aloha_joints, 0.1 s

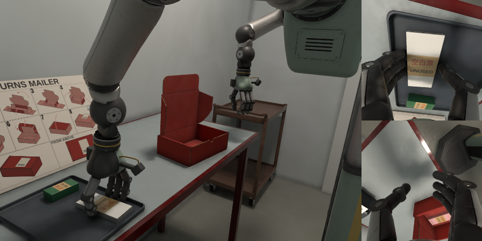R joints 102 60 -124 134 -69 -12 12, 349 -281 140, -1 -1 -100, -85 53 0, 43, tips 0 -31 145, 23 29 147, 0 29 147, -23 29 147. L joints 81 72 -119 101 -50 -11 32, 421 445 22, 7 -1 -100, -10 99 -1, 66, tips 0 43 145, 23 -40 146, 0 -41 146, -23 -41 147. Torso joints 819. Base. Camera -17 865 407, 48 -83 -28, -86 -51 6
[1.420, 1.258, -2.073, 1.763, -0.873, -0.187, 0.553, 0.52, 0.000, 0.043, 0.145, 0.023, -0.040, 0.146, 0.000, -0.041, 0.146, -0.023, -0.041, 0.147, 1.773, 1.055, -2.164, 2.333, -1.202, -0.204, 0.203, 0.34, 0.000, -0.031, 0.145, 0.023, 0.029, 0.147, 0.000, 0.029, 0.147, -0.023, 0.029, 0.147, 0.819, 0.000, 0.000, 0.000]

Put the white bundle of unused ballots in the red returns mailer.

[1.416, 1.255, -2.076, 1.765, -0.870, -0.199, 0.555, 0.46, 0.000, 0.038, 0.145, 0.023, -0.035, 0.146, 0.000, -0.036, 0.146, -0.023, -0.036, 0.147, 1.774, 1.054, -2.163, 2.334, -1.203, -0.203, 0.204, 0.34, 0.000, -0.031, 0.145, 0.023, 0.030, 0.147, 0.000, 0.030, 0.147, -0.023, 0.030, 0.147, 0.818, 0.000, 0.000, 0.000]
